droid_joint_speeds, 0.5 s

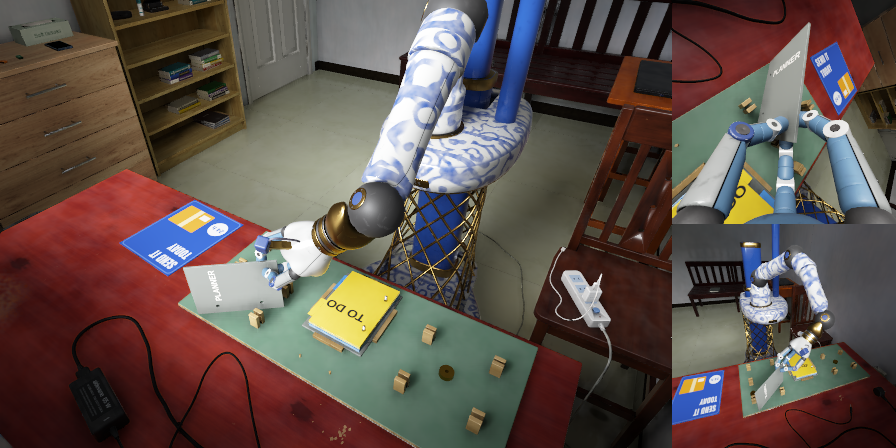R joints -23 59 -18 73 143 -59 9, 649 -55 873, 12 -72 -69, -91 -36 22, 8, tips 0 -2 144, 13 11 148, -13 11 148. Torso joints 522. Base. Camera 1037 323 1377, -67 -42 -61, -52 86 -2

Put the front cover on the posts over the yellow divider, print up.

[0.03, -0.40, 0.03, 0.47, -0.08, 0.46, 0.06, 0.96, 0.000, 0.000, 0.000, 0.000, 0.000, 0.000, 0.000, 0.000, 0.000, 0.000, 0.000, 0.000, 0.000]
